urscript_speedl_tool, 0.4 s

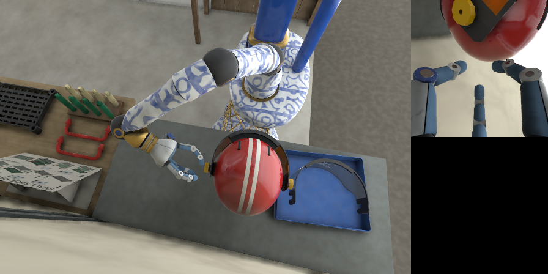R -65 715 168, 80 42 -42, 47 -88 2, 45, tips 0 -30 147, 26 15 147, -26 15 146. Base. Camera 1012, -4 93 37, 100 4 0

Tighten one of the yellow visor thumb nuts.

speedl(in_tool([0.089, -0.149, 0.030, -0.91, 0.24, -0.45]), a=5)
rq_move(174)
set_thumb([0.000, 0.000, 0.000])
set_index([0.000, 0.000, 0.000])
set_middle([0.000, 0.000, 0.000])
set_base([0.000, 0.000, 0.000])
